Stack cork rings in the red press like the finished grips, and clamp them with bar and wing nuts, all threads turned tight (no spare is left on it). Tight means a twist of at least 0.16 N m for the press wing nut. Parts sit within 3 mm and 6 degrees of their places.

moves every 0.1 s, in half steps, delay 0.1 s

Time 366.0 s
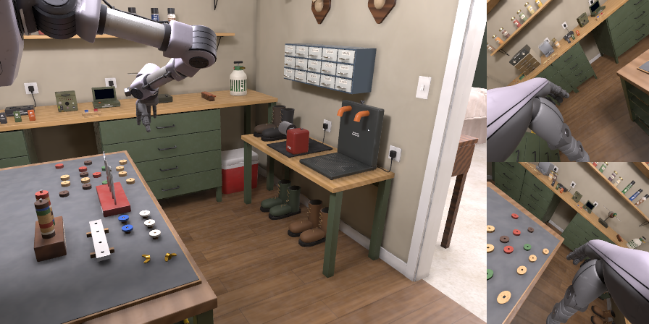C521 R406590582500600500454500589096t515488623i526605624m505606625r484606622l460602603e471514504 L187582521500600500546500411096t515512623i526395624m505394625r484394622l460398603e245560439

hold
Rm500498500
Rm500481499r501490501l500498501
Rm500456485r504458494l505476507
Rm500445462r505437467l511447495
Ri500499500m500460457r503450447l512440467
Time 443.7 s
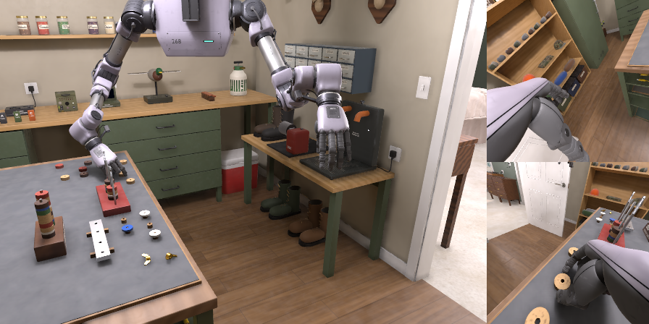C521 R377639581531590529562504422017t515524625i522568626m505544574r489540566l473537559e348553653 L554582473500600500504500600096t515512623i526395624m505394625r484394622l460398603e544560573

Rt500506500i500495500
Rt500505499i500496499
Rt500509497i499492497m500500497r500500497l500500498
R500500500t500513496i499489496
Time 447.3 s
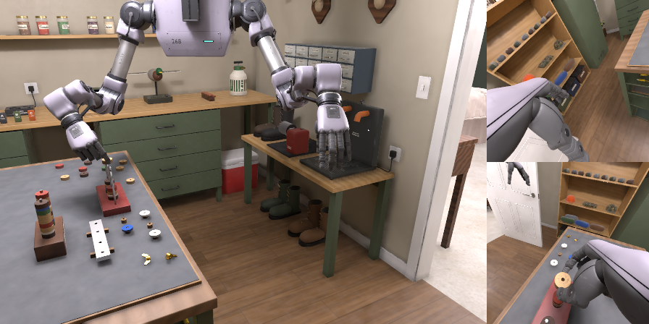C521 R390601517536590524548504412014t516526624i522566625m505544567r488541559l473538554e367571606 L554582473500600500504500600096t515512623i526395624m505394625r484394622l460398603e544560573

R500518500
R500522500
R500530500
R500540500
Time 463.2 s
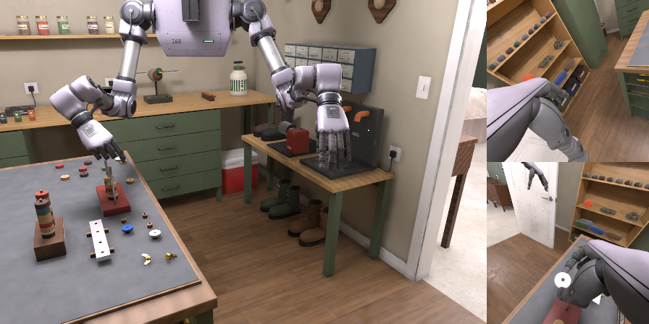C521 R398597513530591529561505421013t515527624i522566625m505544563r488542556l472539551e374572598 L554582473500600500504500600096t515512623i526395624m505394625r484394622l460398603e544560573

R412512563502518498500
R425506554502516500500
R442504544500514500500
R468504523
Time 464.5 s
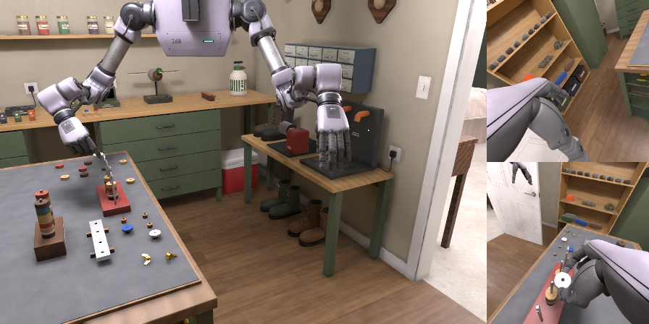C521 R379600528535591523547504412013t515527624i522566625m505544563r488542556l472539551e349563618 L554582473500600500504500600096t515512623i526395624m505394625r484394622l460398603e544560573

R524510514
R517514508
R509514505
R504516502
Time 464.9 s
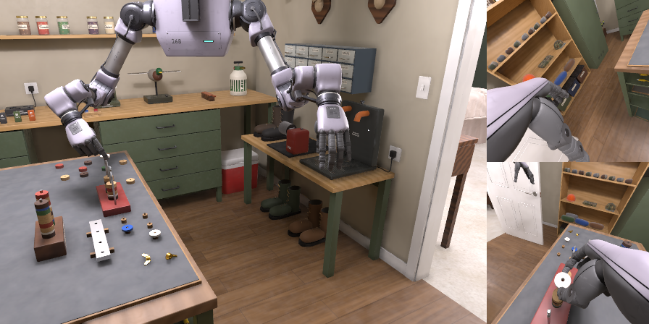C521 R383603530535591523547504412013t515527624i522566625m505544563r488542556l472539551e353566620 L554582473500600500504500600096t515512623i526395624m505394625r484394622l460398603e544560573

R498518500
R498522500
R500538500
R502554500
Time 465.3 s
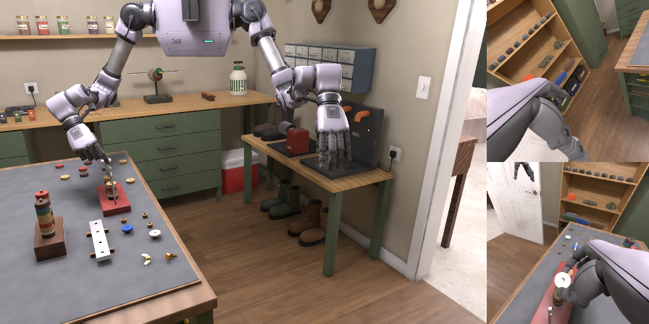C521 R383609530535591523547504412013t515527624i522566625m505544563r488542556l472539551e356567620 L554582473500600500504500600096t515512623i526395624m505394625r484394622l460398603e544560573

R502558500
R500550500t501508498i500493498r500501500l500501500
R500532500t500503500i500498500
R500514498500500500500t500499500i500501500r500499500l500499500
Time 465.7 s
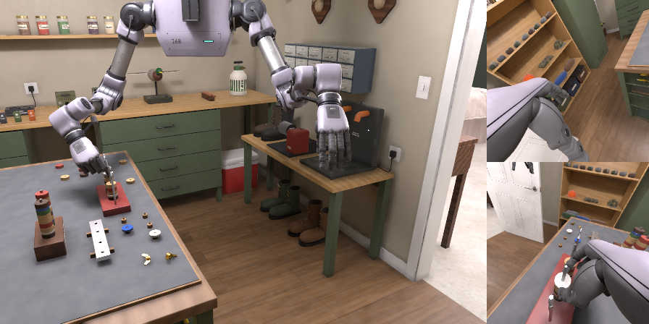C521 R383619530535591524547504412014t515526624i522566625m505544563r488543556l472540551e362570620 L554582473500600500504500600096t515512623i526395624m505394625r484394622l460398603e544560573

Rr500499500l500499500
R500500500i500501500
Rt501500500i500501500
Rt500498500i500503500
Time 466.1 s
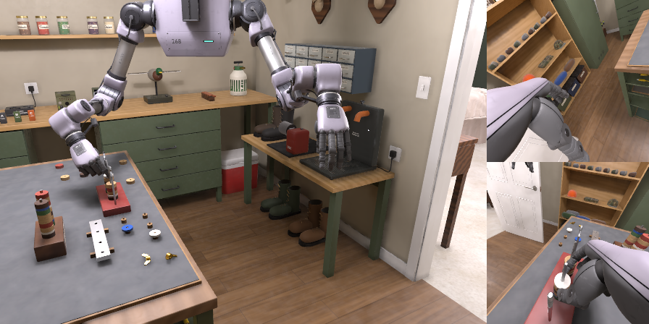C521 R383619530535591524547504412016t515525624i522568625m505544563r488542556l472539551e362570619 L554582473500600500504500600096t515512623i526395624m505394625r484394622l460398603e544560573

Rt500497500
hold
R496498498500498500500i500501500m500499505r500499504l500499503
R477488488500492500500t500499500i500501500m500498507r500499505l500499504
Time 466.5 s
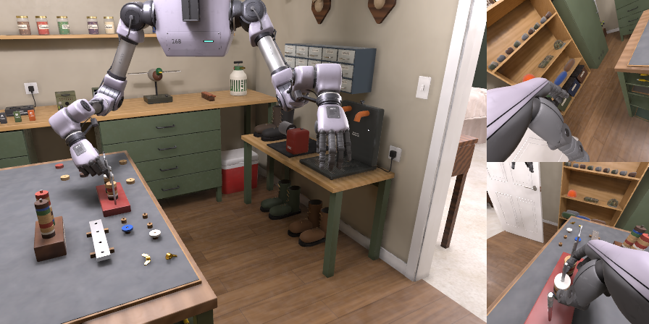C521 R383619530535591524548504412020t515522624i523570625m505544564r488541557l473539551e361570619 L554582473500600500504500600096t515512623i526395624m505394625r484394622l460398603e544560573

R454476479500482500500i500502500m500499508r500499507l500498505
R434470483500472500500m500500506r500499506l500499505
R426476502500466500500m500501504l500500504
R430494538500464500500r500500502
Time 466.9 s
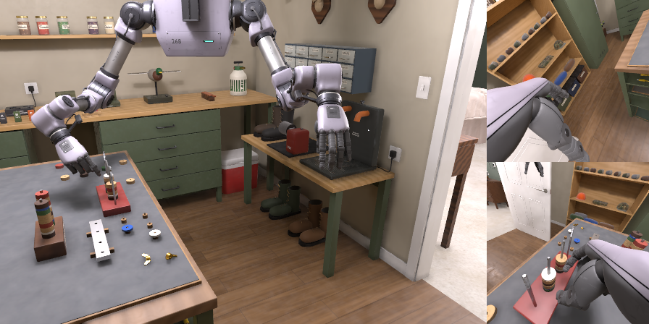C521 R370614528530591530564504423021t515521624i523572625m505543573r489540565l473537558e351564610 L554582473500600500504500600096t515512623i526395624m505394625r484394622l460398603e544560573

R439512571500466500500l500500502
R447526590500468500500m500500501r500500501l500500501
R447526594500466500500
R451526590502468500500
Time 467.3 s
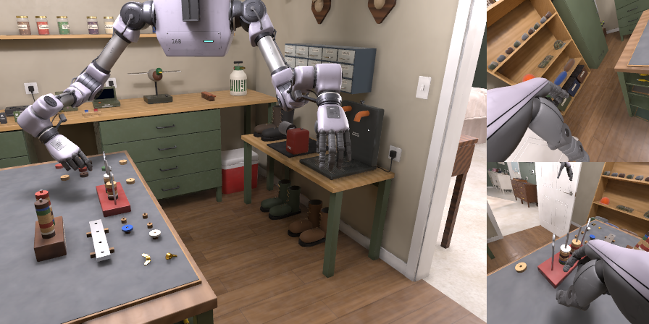C521 R357618545522591536581504441021t515521624i523572625m505543574r489540566l473537559e341557617 L554583473500600500504500600096t515512623i526395624m505394625r484394622l460398603e544560573

R451526592502468500500
R451526592500468500500
R449526594500466500500
R449526594502466500500
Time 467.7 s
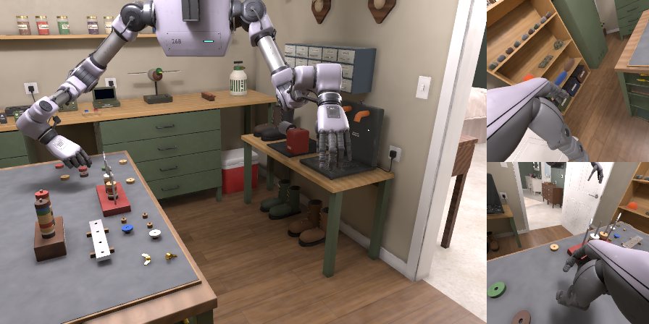C521 R346624566512591540593504463021t515521624i523572625m505543574r489540566l473538559e335550625 L554582473500600500504500600096t515512623i526395624m505394625r484394622l460398603e544560573

R451526592502466500500
R451526590500468502500
R451524590500468502500
R460518577502472500500
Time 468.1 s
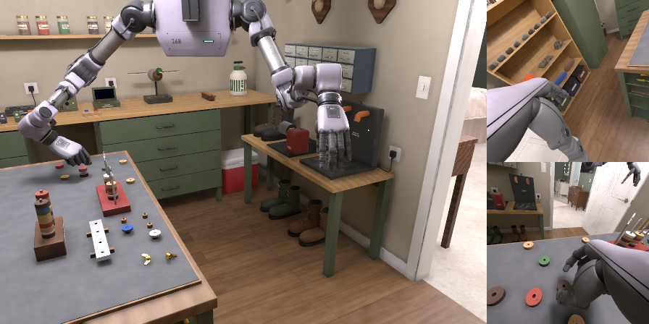C521 R335629586502591542599504487021t515521624i523572625m505543574r489540566l473538559e332546631 L554582473500600500504500600096t515512623i526395624m505394625r484394622l460398603e544560573

R468512560502478500500
R481508534500488500500
R493506511
hold
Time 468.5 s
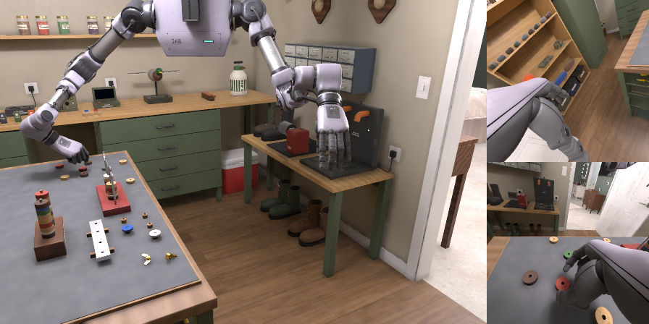C521 R330632594498591542600504497021t515521624i523572625m505543574r489540566l473538559e332545633 L554582473500600500504500600096t515512623i526395624m505394625r484394622l460398603e544560573

hold
R500500500
hold
R502502500
R508514499
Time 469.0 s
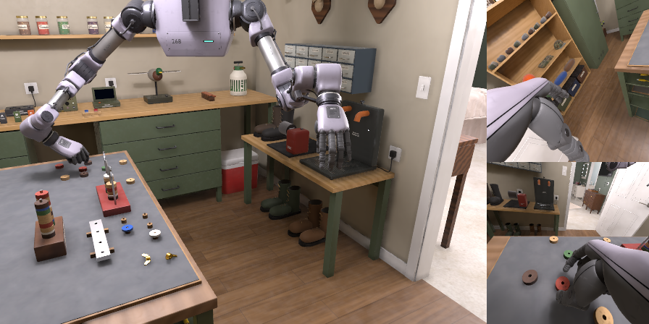C521 R330632594498591542600504497021t515521624i523572625m505543574r489540566l473538559e332545633 L554582473500600500504500600096t515512623i526395624m505394625r484394622l460398603e544560573

R512526499
R512532499
R506528499t500501500
R502518500t500505500i499496500
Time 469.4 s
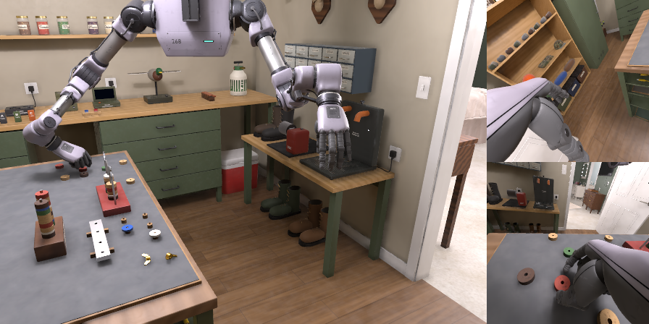C521 R332638594498591542600504497021t515521624i523572625m505543574r489540566l473538559e337551632 L554582473500600500504500600096t515512623i526395624m505394625r484394622l460398603e544560573

R500510500i499493500
Rt500504500
R500502500t500504500
Rt501502500i500499500
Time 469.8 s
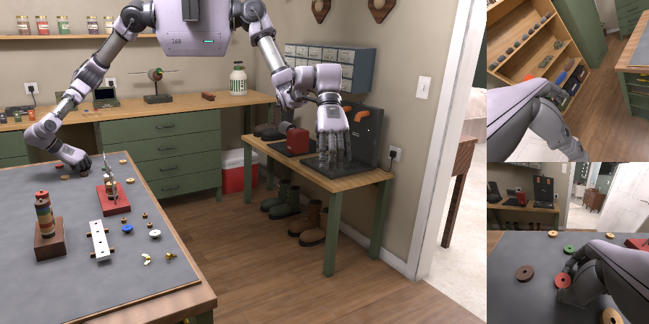C521 R332639594498591542600504497015t515525624i522567625m505543574r489540566l473538559e338552631 L554582473500600500504500600096t515512623i526395624m505394625r484394622l460398603e544560573

Rt501506499i500495499m500500498r500501498l500500498
R500500500t501510497i499490497m500500497r500500497
R500492500m500500497r500500497l500500497
R500484496t501512497i499489497m500500497r500500497
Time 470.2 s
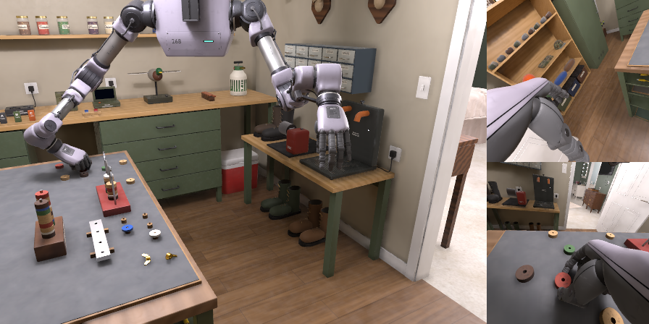C521 R332639594498591542600504497013t514527624i522566625m505543572r489540563l473538557e337552631 L554582473500600500504500600096t515512623i526395624m505394625r484394622l460398603e544560573

R498476476500508500500m500500497r500500497l500500498
R497470450500518500500t502511498m500500497r500500497l500500498
R502462425500526500500m500500497r500500497l500500498
R513456412500532500500
